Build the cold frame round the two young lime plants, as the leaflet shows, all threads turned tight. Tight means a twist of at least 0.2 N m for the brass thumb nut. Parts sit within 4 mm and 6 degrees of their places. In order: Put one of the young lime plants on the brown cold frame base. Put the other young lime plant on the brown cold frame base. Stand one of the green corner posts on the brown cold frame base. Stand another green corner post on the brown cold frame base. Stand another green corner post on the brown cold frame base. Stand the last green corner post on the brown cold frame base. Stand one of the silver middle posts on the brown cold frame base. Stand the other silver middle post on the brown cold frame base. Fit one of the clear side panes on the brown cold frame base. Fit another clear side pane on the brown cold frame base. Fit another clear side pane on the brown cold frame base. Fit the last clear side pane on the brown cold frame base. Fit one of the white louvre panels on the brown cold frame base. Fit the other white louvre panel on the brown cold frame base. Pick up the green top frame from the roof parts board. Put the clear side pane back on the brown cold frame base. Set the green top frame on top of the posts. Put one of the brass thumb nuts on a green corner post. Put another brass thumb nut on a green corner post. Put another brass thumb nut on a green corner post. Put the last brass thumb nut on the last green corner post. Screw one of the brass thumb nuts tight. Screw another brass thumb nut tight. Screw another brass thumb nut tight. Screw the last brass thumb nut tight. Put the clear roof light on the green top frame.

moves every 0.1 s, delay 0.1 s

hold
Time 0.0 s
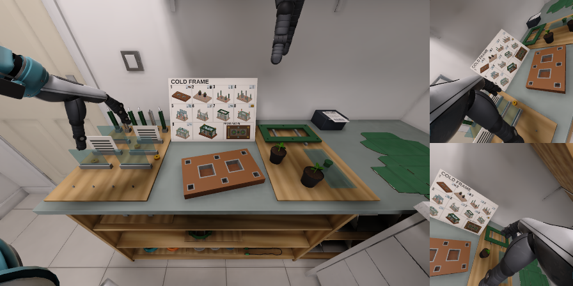C539 R528508324500600500539500592096t515488623i524605624m506606625e566489254 L432549323500600500461500408096t515512623i521394624m504394625e371546276 E523539

hold
Ri501500500
Ri502500500m501500500
Rm502500500
Rm502500500
hold
Ri501500500
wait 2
Lm500502500
Li498500500m500519499
Li496500500m500544485
Li495500500m501554462
Lm502539457
Li498500500m502516470
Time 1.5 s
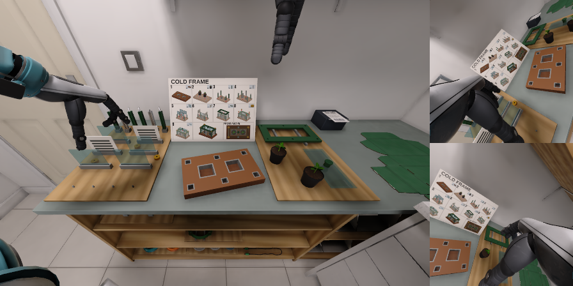C539 R528508324500600500539500592096t515488623i524605624m506606625e566489254 L432549323500600500461500408076t515512623i517395624m505448598e371546276 E523539

Lm501504488
Lm500501493
hold
B500500505
B500500517
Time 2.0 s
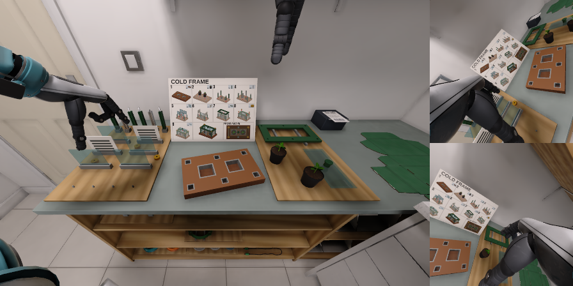C539 R528508324500600500539500592096t515488623i524605624m506606625e566489254 L432549323500600500461500408072t515512623i516394624m506456575e371546276 E523539

B500499534
B500498549
B500498559
B500499565
B500499568
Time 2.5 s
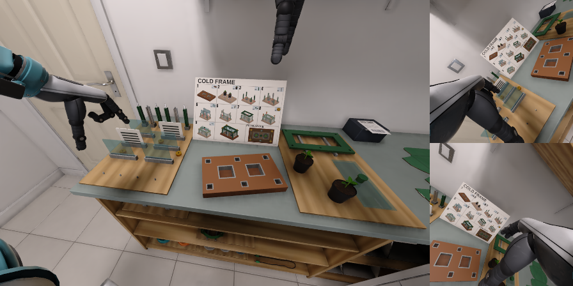C539 R528508324500600500539500592096t515488623i524605624m506606625e567489253 L432549323500600500461500408072t515512623i515394624m506456575e373546279 E523539

B500498565
B500498556
B500499544
B500500529
B500500513
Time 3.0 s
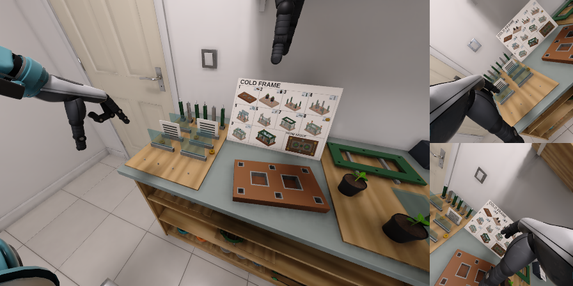C539 R528508324500600500539500592096t515488623i524605624m506606625e566489254 L432549323500600500461500408072t515512623i515394624m506456575e372547277 E523539

hold
hold
hold
hold
hold
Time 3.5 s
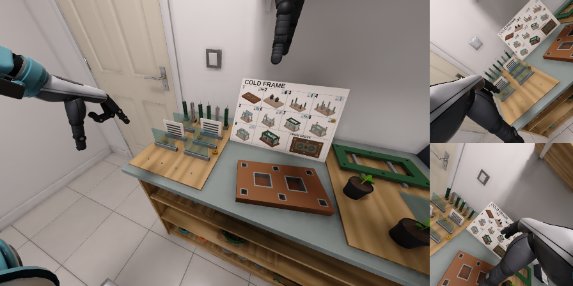C539 R528508324500600500539500592096t515488623i524605624m506606625e566489254 L432549323500600500461500408072t515512623i515394624m506456575e371546276 E523539

hold
E493499
E473497
E449495
E434494
E442495
hold
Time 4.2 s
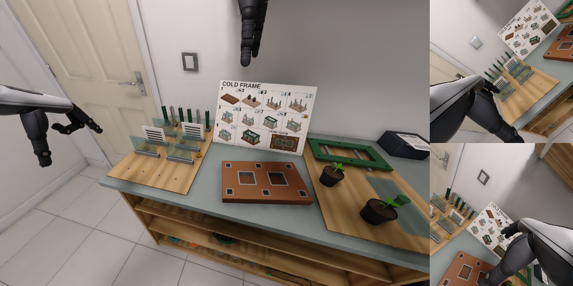C538 R515508327500600500527500596096t515488623i524605624m506606625e562490263 L420550313500600500473500404072t515512623i515394624m506456575e366547259 E515538

hold
hold
hold
hold
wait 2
R507504501t500504501i500492501m500495500 Lt500499500i500501500
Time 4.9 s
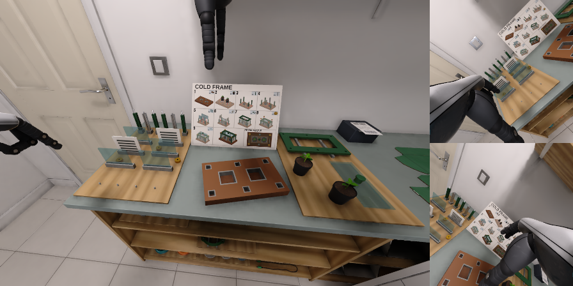C537 R498508328500600500511500599096t515488623i524605624m506606625e555490273 L407550299500600500489500401072t515512623i515394624m506456575e363547237 E506537

R515509503t500510501i500487501m500489500 Lt500493502i500507502m500500499
R527519506t500508501i500493500m500488500 Lt500498500i500501500m501500500
R535527508t500506500i500496500m500495500 Lt500495501i500504501
R539533509t500505500i500498500m500496500 Lt500495501i500506501
R541534509t500508501i500495501m500497500e545517502 Lt500496501i500505501
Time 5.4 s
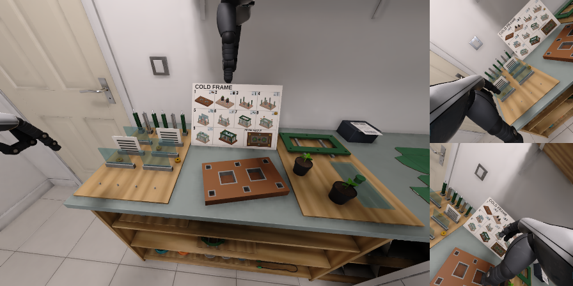C537 R508516330500600500511500599082t515497624i524595625m506595625e567494275 L407550299500600500489500401065t515508624i516398625m507456574e363547237 E506537

R541534509t500502500i500499500m500498500 Lt500495501i500505501m499500500
R541534509 Lt500486502i500513502m499500497
R541535509 Lt500498499i500503499m499500500
R541535509 Lt500501499m500500501
R541534509e535521491 Lt500503498i500497498
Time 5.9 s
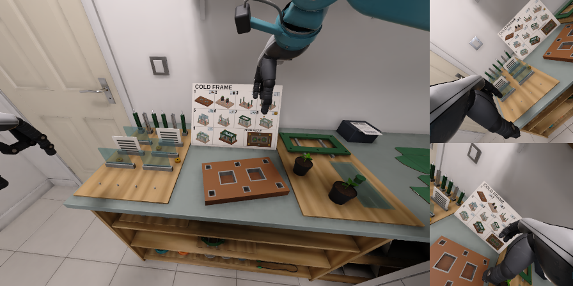C537 R530534335500600500511500599076t515501624i524592625m506592625e589504275 L407550299500600500489500401047t515496626i516412627m506456573e363547237 E506537

R541534509500499500500 Lt500501500i500501500
R541534509 Lt500492501i500510501m500500498
R541535509 Lt500498500i500501500m501500500
R541535509 Lm500500501
R541535509 Lm500500501
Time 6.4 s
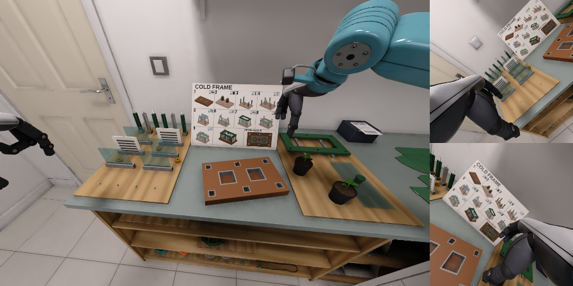C537 R552552340500600500510500600076t515501624i524592625m506592625e606517270 L407550299500600500489500401045t515495625i516414626m506456573e363547237 E506537

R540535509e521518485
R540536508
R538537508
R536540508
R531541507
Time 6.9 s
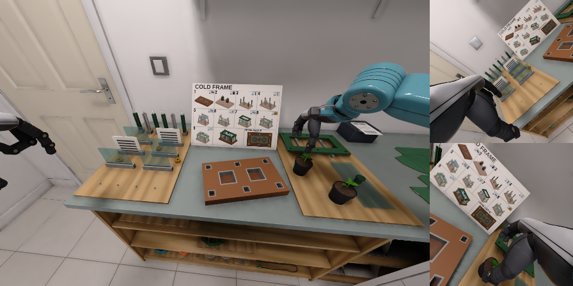C537 R573571344500600500510500600076t515501624i524592625m506592625e617528263 L407550299500600500489500401049t515497625i516410625m506456575e363547237 E506537

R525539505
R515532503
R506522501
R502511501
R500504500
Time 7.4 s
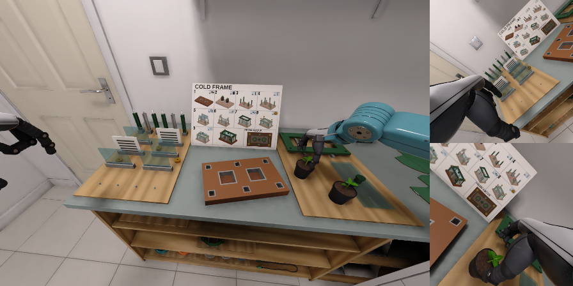C537 R584589346500600500510500600076t515501624i524592625m506592625e620536260 L407550299500600500489500401049t515497625i516410625m506456575e363547237 E506537

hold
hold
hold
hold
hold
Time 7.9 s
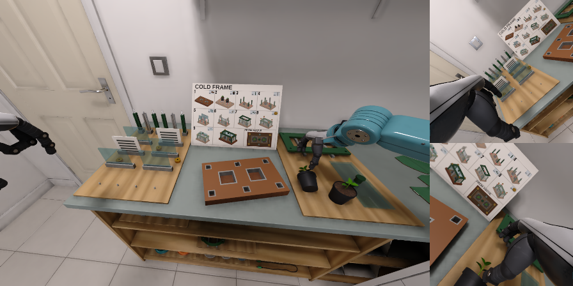C537 R584590346500600500510500600076t515501624i524592625m506592625e621537260 L407550299500600500489500401049t515497625i516410625m506456575e363547237 E506537

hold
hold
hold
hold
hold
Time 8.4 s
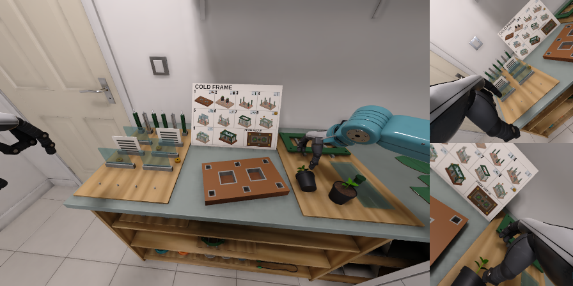C537 R584590346500600500510500600076t515501624i524592625m506592625e621537260 L407550299500600500489500401049t515497625i516410625m506456575e363547237 E506537

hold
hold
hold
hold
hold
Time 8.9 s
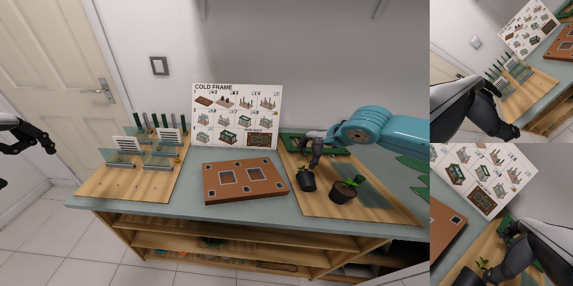C537 R584590346500600500510500600076t515501624i524592625m506592625e620537260 L407550299500600500489500401049t515497625i516410625m506456575e363547237 E506537

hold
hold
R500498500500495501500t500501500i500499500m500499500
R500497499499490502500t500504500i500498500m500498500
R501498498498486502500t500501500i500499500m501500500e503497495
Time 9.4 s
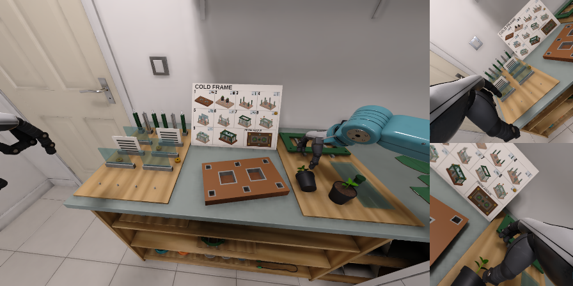C537 R584590346500600500507500600076t515501624i524592625m506592625e621537260 L407550299500600500489500401049t515497625i516410625m506456575e363547237 E506537

R500500497497483503500m501500500
R500500497497482503500
R499501496498481504500
R499501495498481504500m499500500
R499501494497481503500
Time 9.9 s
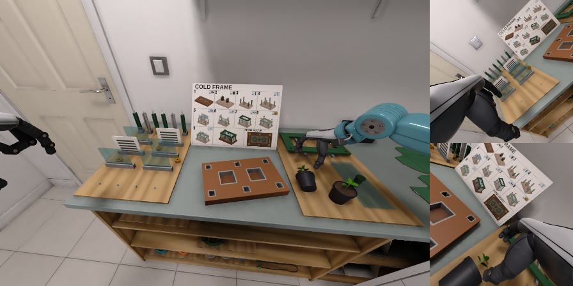C537 R583589344495600495477504597074t515503624i524591625m507592625e622537258 L407550299500600500489500401049t515497625i516410625m506456575e363547237 E506537

R499502493497481503500
R499502493498481503500
R499502494498481503500
R499502495497481503500
R499502496497481503500
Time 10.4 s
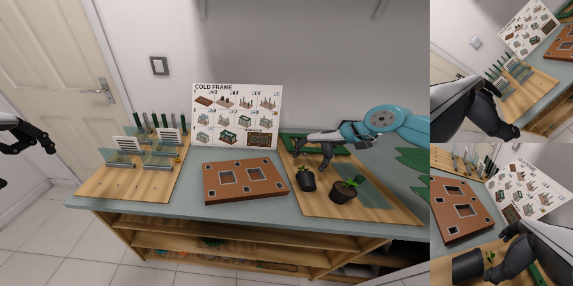C537 R583590341492599488445505583074t515503624i524591625m506592625e621541259 L407550299500600500489500401049t515497625i516410625m506456575e363547237 E506537

R498502495497481503500
R499502495497482503500
R499502495497482503500e489501514
R498502495498481503500
R498502495498481503500
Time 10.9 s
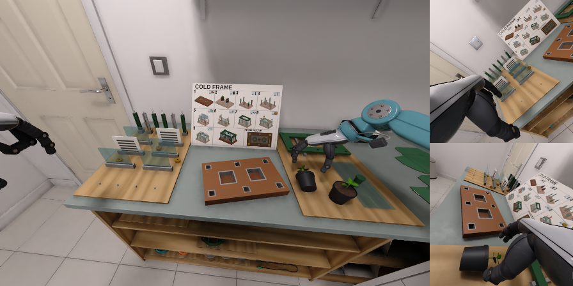C537 R582591338491598480420505560074t515503624i524591625m506592625e617543265 L407550299500600500489500401049t515497625i516410625m506456575e363547237 E506537

R499503495497481503500
R499503496497481503500
R499503497497482503500
R499503497497483503500
R499506497498487502500
